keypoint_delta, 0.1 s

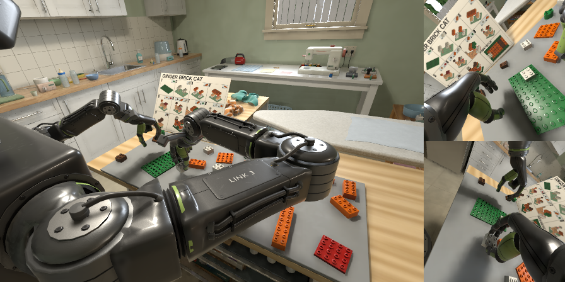R -130 424 574, -3 100 2, -61 -3 79, 25, tips 15 24 124, 24 64 125, 7 65 125, -10 43 56, -22 41 51. L -275 408 723, -1 100 2, -64 1 -76, 45, tips 15 -17 124, 23 -76 125, 6 -77 125, -10 -40 66, -22 -39 60. Base. Camera 490, -3 51 86, 100 6 0

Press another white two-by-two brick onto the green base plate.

R452503519494500513508501487t505539484i496479492m499480491r500500500l501499501 L466497515503500502497501495t500500500i500500501m500500500l500500499 B500500500
